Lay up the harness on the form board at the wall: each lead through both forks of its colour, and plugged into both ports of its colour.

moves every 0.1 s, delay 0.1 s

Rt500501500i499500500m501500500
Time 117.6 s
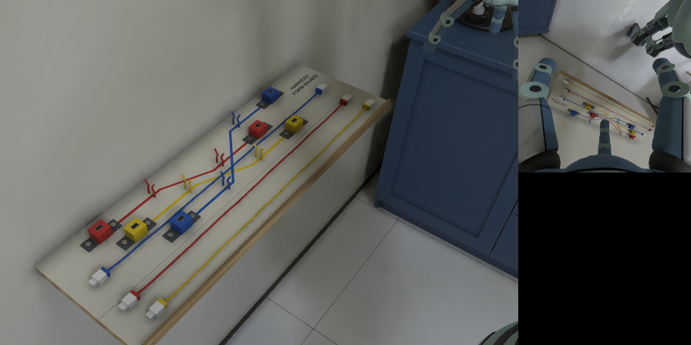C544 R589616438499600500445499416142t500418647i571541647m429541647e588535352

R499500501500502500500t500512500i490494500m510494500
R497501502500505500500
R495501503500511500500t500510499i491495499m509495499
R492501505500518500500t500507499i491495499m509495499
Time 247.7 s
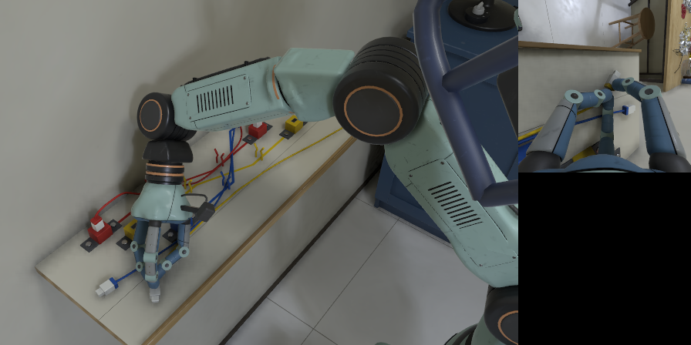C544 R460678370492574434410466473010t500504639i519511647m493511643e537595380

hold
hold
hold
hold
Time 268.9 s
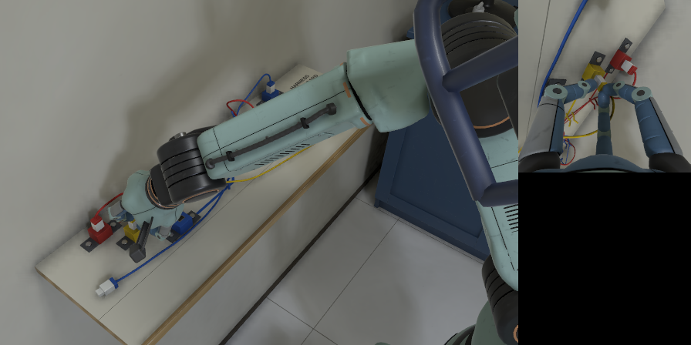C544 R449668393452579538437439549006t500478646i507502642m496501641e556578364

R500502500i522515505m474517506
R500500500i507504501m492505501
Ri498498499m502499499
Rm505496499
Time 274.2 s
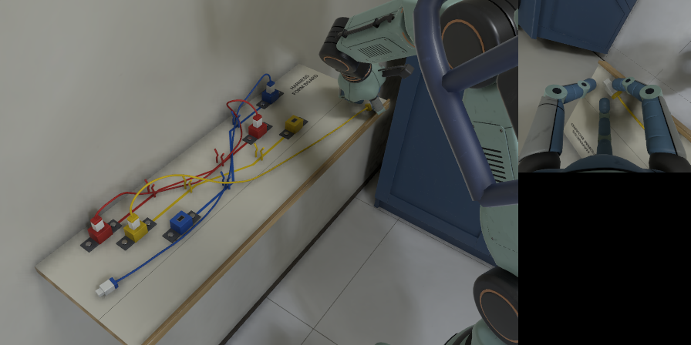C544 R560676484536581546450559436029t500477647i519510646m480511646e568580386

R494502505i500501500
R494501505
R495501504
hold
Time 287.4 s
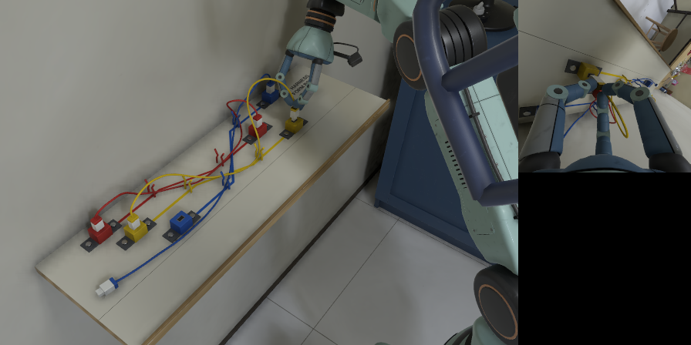C544 R518665465471581449446442439008t500478647i507501642m493501642e565602416

R500505500
R500505500
Ri490497495
Ri489496494
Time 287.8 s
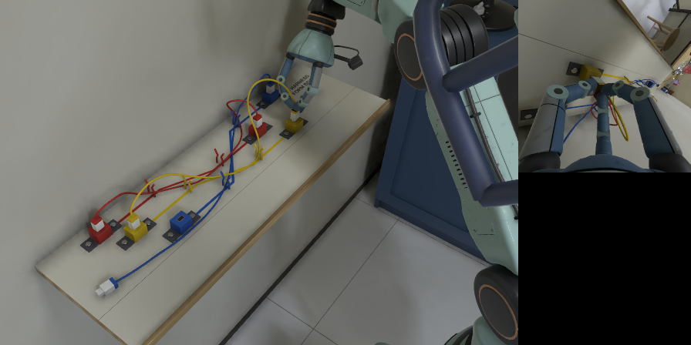C544 R518666465471581449446442439007t500479647i506501642m493501642e565602416

Ri487495493
hold
Ri486494492
hold
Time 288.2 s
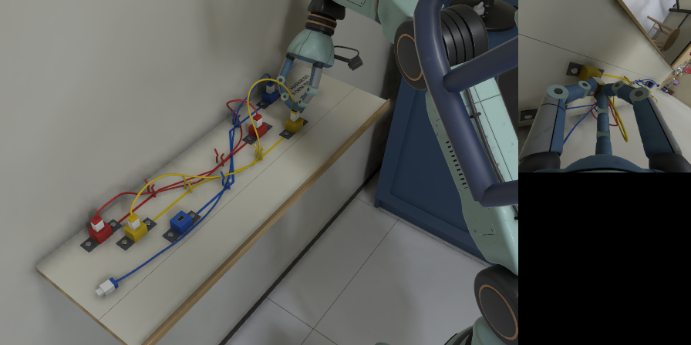C544 R518666465471581449446442439007t500479647i506500642m493501642e565602416

hold
R499505501
R499508501
R500511500
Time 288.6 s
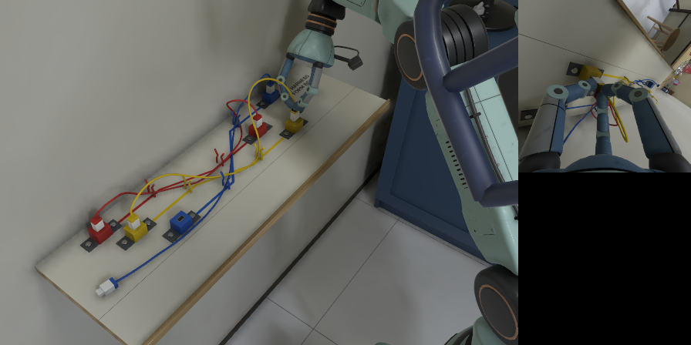C544 R518666465471581449446442439007t500478647i505500642m492500642e565602416

R500512500
R499511500
R499513500500501499500m511496495
R499514500m513495494
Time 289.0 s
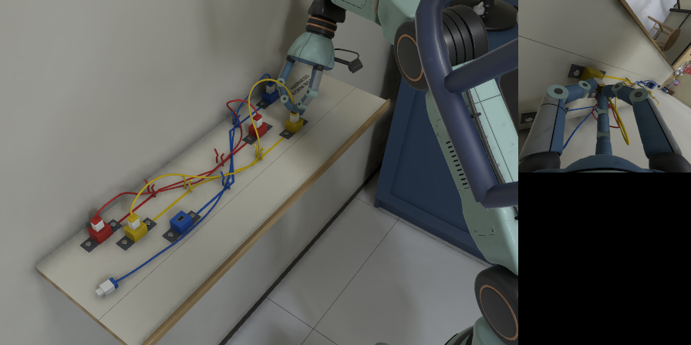C544 R518668465470581449447442439007t500479647i504502642m492502642e565602416

R498512500
R498507500
R499502499
R499501499m513494493
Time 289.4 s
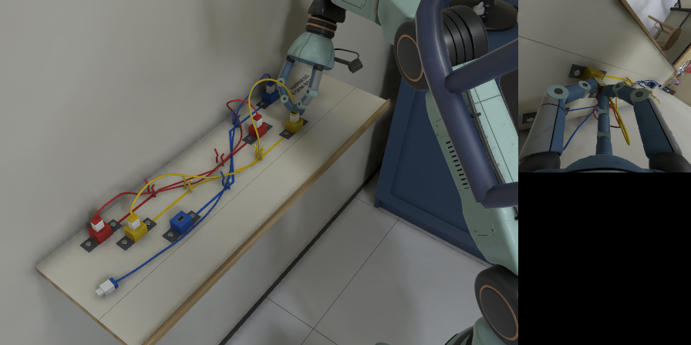C544 R518668466471581449446442439006t500479647i505502642m493502642e565603416

hold
hold
Rt500499499i504505501m495507502
Rt500497499i521516505m482516505
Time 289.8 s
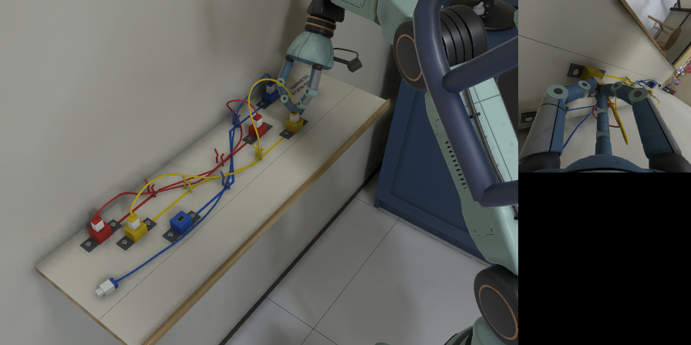C544 R518667465471581449445442439007t500478647i505500642m493500642e564602416

Ri524518505m479518505
Rt500498500i518513503m485512503
R500499500i503502500m497501500
Ri496497500m503497500
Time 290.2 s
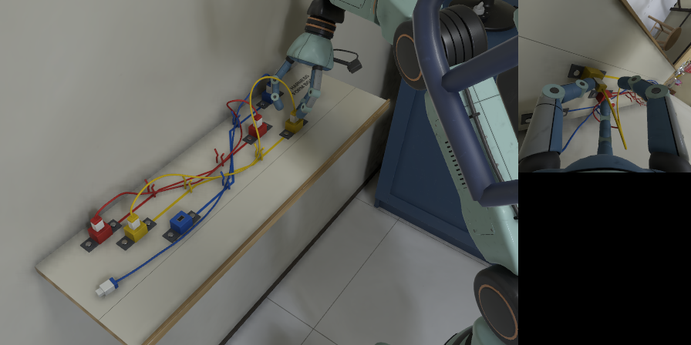C544 R518668465471581449445442439042t500475646i526517647m474516647e564602416

R501499502i495496500m504496500
R503498505
R506496509
R509493516
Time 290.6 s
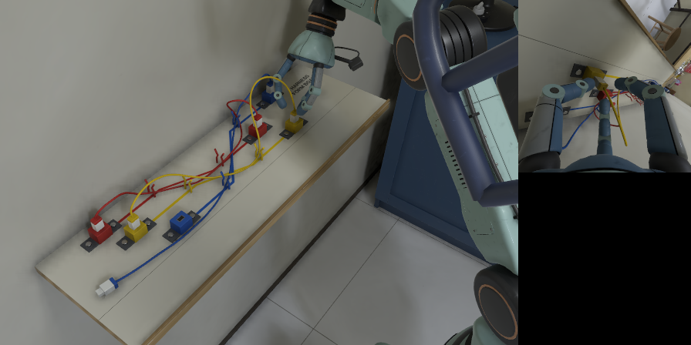C544 R519667467471581449445442439034t500475646i522513647m478513647e565603417

R512491520
R515490518500501499500
R518488511500502498500
R522486498500505497500
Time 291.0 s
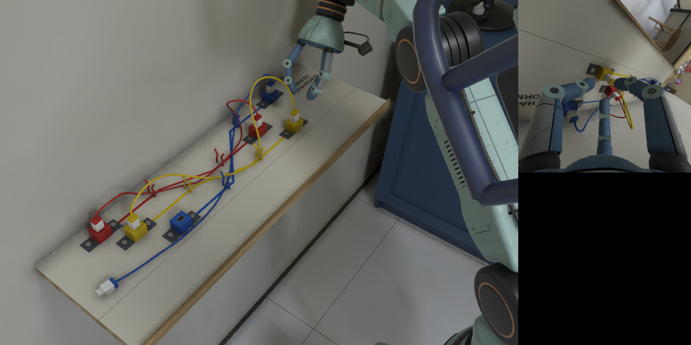C544 R525663474471581450444443440034t500475646i521513647m478512647e567608422

R523484485501508495500
R518480475501511492500
R511475469501515490500
R499471468502519487500
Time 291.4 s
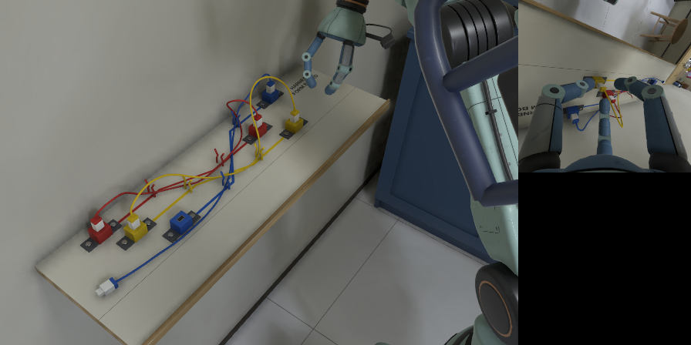C544 R533655467472585455431449448034t500475646i521513647m478512647e571597414

R486469466503523486500
R475474463504527485500
R467482458504530485500
R461491453504532486500
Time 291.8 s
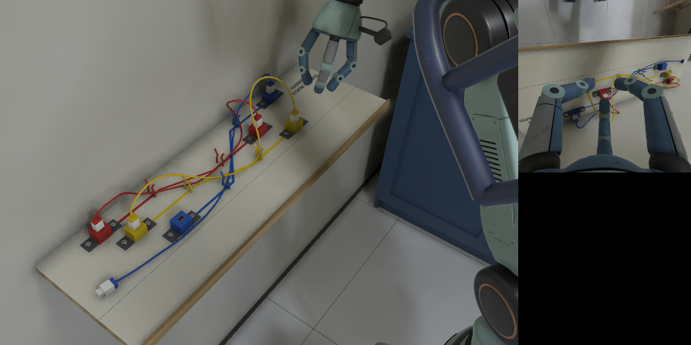C544 R526644452476592469408469477034t500475646i521513647m478512647e571582393

R458497450505533488500
R454498452506534490500
R451498457506535491500
R446499462506536493500
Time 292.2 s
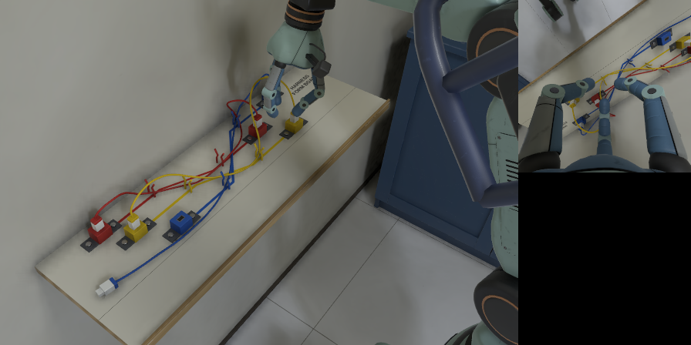C544 R507642431483598487404486524034t500475646i521513647m478512647e572574373

R442500468507535495500
R440501470508535497500
R442504473508535498500
R452511477507532500500
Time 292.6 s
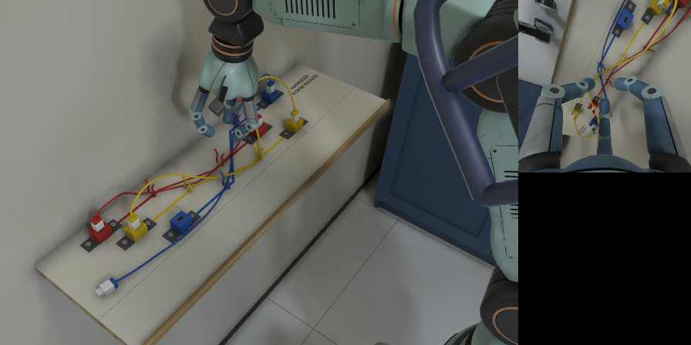C544 R482642417490599506427488568034t500475646i521513647m478512647e567575370

R462518482507527501500
R475523487506521502500
R486526491504516502500
R493521495503510501500
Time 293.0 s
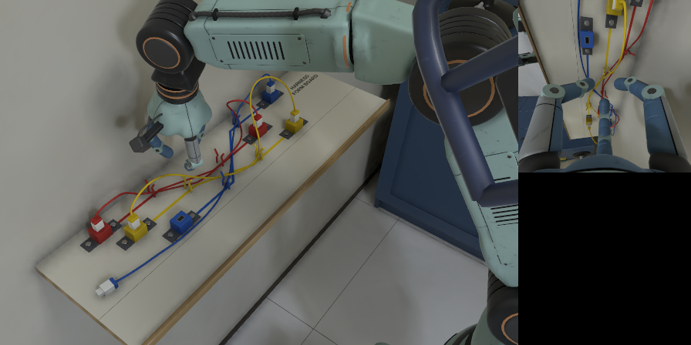C544 R468651410494598519457480588034t500475646i521513647m478512647e555580371

R497513498502505501500
R499506499
R500502500500501500500
R500500500
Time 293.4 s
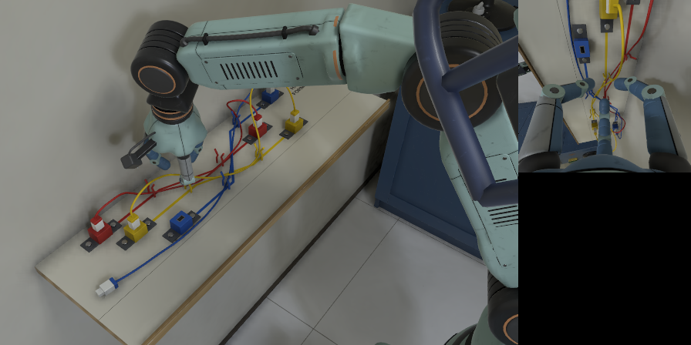C544 R467656409495597522464478590034t500475646i521513647m478512647e552581370

hold
hold
R495505504500501498500t500505500i496497500m505497500
R489510509501503495500
R485517512502505492500t500505500i495497500m505497500
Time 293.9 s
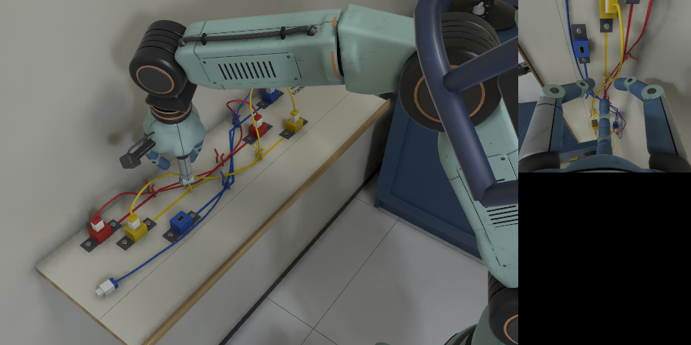C544 R466656410496597522464478591032t500476646i521512647m479512647e551582371

R486520513502505492500t500505500i495497500m505497500
R491519510t500505500i495497500m505497500
R498514505t500505500i495497499m505497499
R501506502501500500500t500505500i495497499m506497499
